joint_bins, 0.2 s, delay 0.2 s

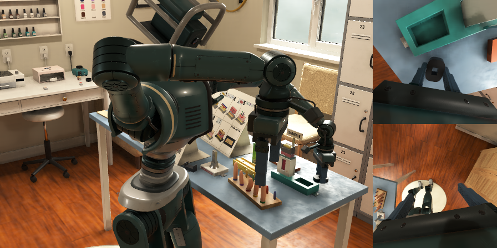R joints -20 132 32 104 -51 86 -149, 405 -310 427, 0 0 -100, 0 -100 0, 110. L joints 83 60 -123 68 -77 52 29, 459 492 33, 1 0 -100, -43 90 -1, 39. Torso joints 496. Base. Camera 562 -1088 806, -38 86 -35, 91 41 1

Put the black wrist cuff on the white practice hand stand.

128 128 129 128 128 129 128 255 162 139 122 147 125 154 132 67 127 128 128 128
